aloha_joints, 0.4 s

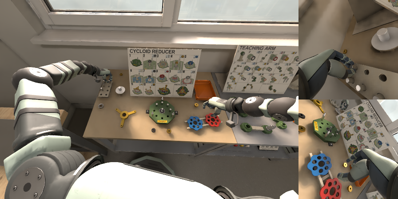R joints 146 38 2 122 -3 -5 -71, 452 -225 121, 0 0 -100, 71 71 1, 26, tips 13 12 105, 12 66 105, 5 36 62, -9 34 56. L joints 103 48 32 60 7 -28 -76, 610 417 39, 0 0 -100, -90 43 0, 10, tips 13 -27 104, 20 -49 106, 5 -50 105, -8 -33 55. Torso joints 645. Base. Head 12 56. Camera 124 16 636, 54 12 -83, 21 -98 0
[1.805, 0.837, 0.558, 1.043, 0.128, -0.487, -1.320, 0.12, 0.013, -0.027, 0.104, 0.020, -0.049, 0.106, 0.005, -0.050, 0.105, -0.008, -0.033, 0.055, 2.555, 0.664, 0.027, 2.132, -0.058, -0.080, -1.232, 0.33, 0.013, 0.012, 0.105, 0.012, 0.066, 0.105, 0.005, 0.036, 0.062, -0.009, 0.034, 0.056, 0.645, 0.000, 0.000, 0.000, 0.213, 0.981]

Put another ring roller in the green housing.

[1.805, 0.837, 0.558, 1.042, 0.128, -0.488, -1.320, 0.00, 0.012, -0.027, 0.105, 0.020, -0.047, 0.105, 0.005, -0.042, 0.105, -0.008, -0.033, 0.055, 2.554, 0.664, 0.027, 2.132, -0.058, -0.080, -1.231, 0.33, 0.013, 0.011, 0.105, 0.012, 0.066, 0.105, 0.005, 0.036, 0.062, -0.009, 0.034, 0.056, 0.645, 0.000, 0.000, 0.000, 0.212, 0.981]
